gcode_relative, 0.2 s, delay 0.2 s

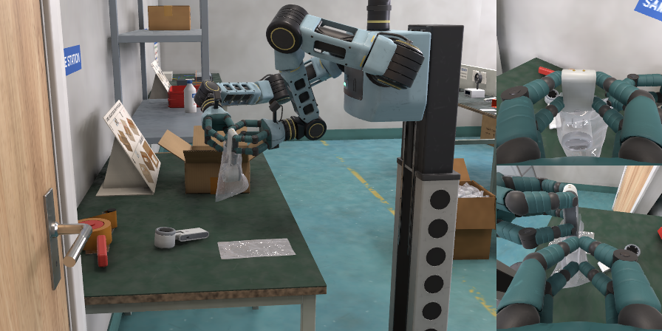R 477 -6 989, -17 85 -50, 98 19 0, 0, tips 18 -6 131, 19 6 131, -19 7 132, -19 -8 132. L 446 55 1009, 97 21 -12, 24 -92 30, 30, tips 18 23 130, 19 -24 130, -19 -25 131, -19 22 131. Base. Camera 540 1588 1328, -8 -97 -25, -100 8 -1

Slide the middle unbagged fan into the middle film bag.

T2 G91 G1 X1.3 Y-2.8 Z0.3 A2.9 B0.3 C-1.1 S15.8
